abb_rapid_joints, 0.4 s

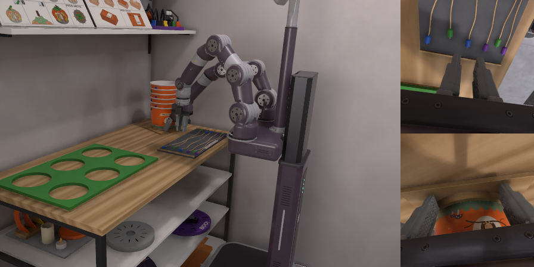R joints -3 27 56 57 -41 16 58, 601 -204 25, 48 -16 -87, 31 95 0, 94. L joints -17 14 21 107 -1 38 107, 399 89 124, 0 1 -100, -100 1 0, 22. Torso joints 692. Base. Camera -362 1661 628, 37 -88 -29, -91 -40 6
T_ROB_R: MoveAbsJ [-2.7,26.7,56.0,57.0,-41.3,15.7,58.5], vmax, fine, tool0;
T_ROB_R: g_MoveTo 93.9;
T_ROB_L: MoveAbsJ [-16.7,14.0,21.1,106.6,-0.8,38.3,106.8], vmax, fine, tool0;
T_ROB_L: g_MoveTo 21.9;
Set_torso [692.1];
Set_base [0.0,0.0,0.0];

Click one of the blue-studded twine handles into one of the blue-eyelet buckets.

T_ROB_R: MoveAbsJ [-7.4,27.2,57.6,53.9,-42.3,18.5,63.1], vmax, fine, tool0;
T_ROB_R: g_MoveTo 94.0;
T_ROB_L: MoveAbsJ [-16.6,14.1,21.1,106.5,-0.7,38.4,106.7], vmax, fine, tool0;
Set_base [-0.1,0.0,0.0];
